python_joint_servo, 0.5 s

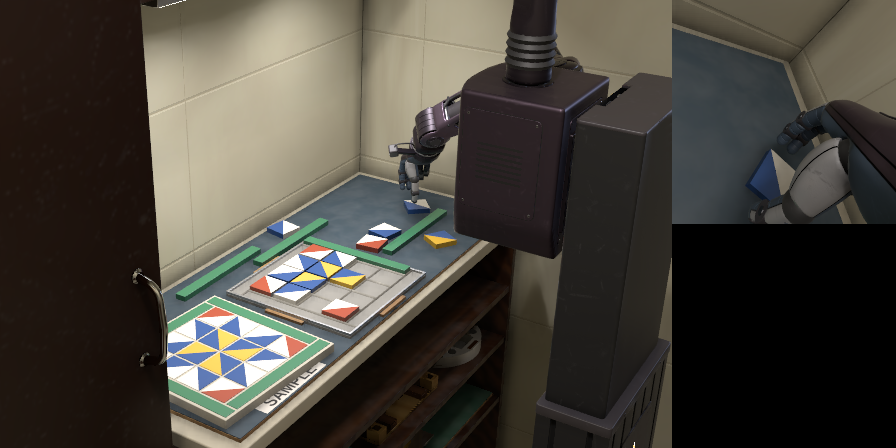R joints 74 68 -111 74 46 -39 86, 494 -505 60, 0 0 -100, 70 -71 0, 55, tips 13 5 105, 20 73 106, 5 73 105, -8 34 56, -18 33 50. Torso joints 752. Base. Camera -461 1261 933, 49 -76 -43, -84 -55 1
arm.servo_j([1.283, 1.180, -1.937, 1.293, 0.796, -0.685, 1.509])
arm.gripper.move(0.055)
arm.move_thumb(0.013, 0.005, 0.105)
arm.move_index(0.020, 0.073, 0.106)
arm.move_middle(0.005, 0.073, 0.105)
arm.move_ring(-0.008, 0.034, 0.056)
arm.move_little(-0.018, 0.033, 0.050)
torso.move(0.752)
base.move(0.000, 0.000, 0.000)

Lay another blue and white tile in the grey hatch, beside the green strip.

arm.servo_j([1.197, 1.132, -1.924, 1.135, 0.809, -0.604, 1.544])
arm.move_middle(0.005, 0.072, 0.105)
arm.move_ring(-0.008, 0.033, 0.055)
arm.move_little(-0.018, 0.033, 0.049)
